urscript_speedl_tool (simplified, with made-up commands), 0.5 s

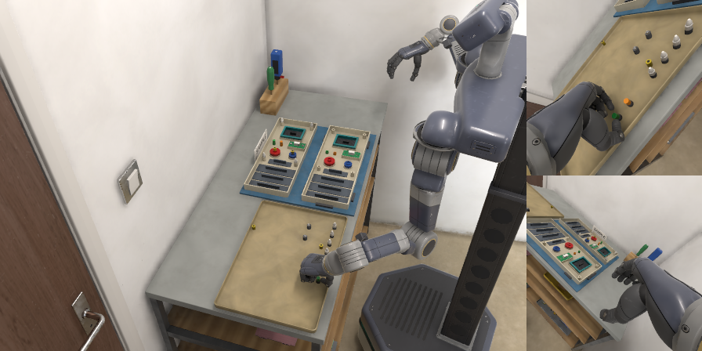R 474 997 1657, -21 97 -14, -98 -21 0, 66, tips 14 6 125, 21 87 126, 4 87 125, -12 88 122, -28 89 109. L 97 1214 896, 0 100 0, 78 0 -63, 11, tips 18 -29 107, 17 -65 108, 6 -43 74, -10 -40 66, -21 -39 60. Base. Camera 1228, -3 66 75, 100 5 0

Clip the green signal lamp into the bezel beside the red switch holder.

right: speedl(in_tool([0.000, 0.000, 0.000, 0.00, 0.00, 0.00]), a=5)
right: rq_move(79)
right: set_thumb([0.000, 0.000, 0.000])
right: set_index([0.000, 0.000, 0.000])
right: set_middle([0.000, 0.000, 0.000])
right: set_ring([0.000, 0.000, 0.000])
right: set_little([0.000, 0.000, 0.000])
left: speedl(in_tool([0.000, 0.001, 0.000, 0.00, 0.00, 0.00]), a=5)
left: rq_move(249)
left: set_thumb([0.000, -0.010, 0.000])
left: set_index([0.002, 0.015, 0.000])
left: set_middle([0.000, 0.000, 0.000])
left: set_ring([0.000, 0.000, 0.000])
left: set_little([0.000, 0.000, 0.000])
set_base([0.000, 0.000, 0.000])
